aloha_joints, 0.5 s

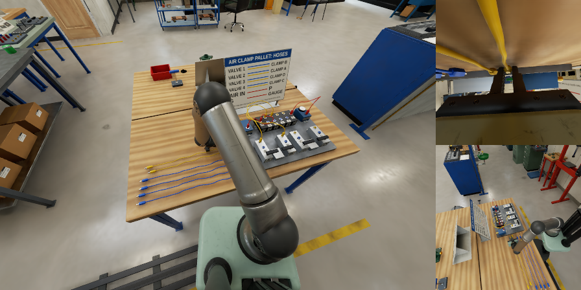R joints -31 53 -2 110 -68 62 -20, 509 50 15, 27 -81 -52, 95 31 0, 14. Torso joints 592. Base. Head 0 55. Camera 4 150 713, 58 0 -82, 0 -100 0
[-0.537, 0.917, -0.031, 1.917, -1.191, 1.085, -0.348, 0.12, 0.592, 0.000, 0.000, 0.000, 0.001, 0.958]

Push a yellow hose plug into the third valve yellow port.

[-0.492, 0.840, -0.014, 1.925, -1.140, 1.077, -0.423, 0.00, 0.592, 0.000, 0.000, 0.000, 0.002, 0.958]
